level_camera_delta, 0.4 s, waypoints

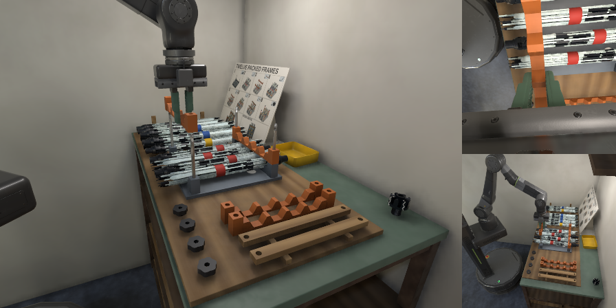R -113 151 612, 0 100 0, 91 0 41, 17. Base. Camera 343, 0 37 93, 100 -1 0

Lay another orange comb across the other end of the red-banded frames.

R500549500500500499483 B500500500
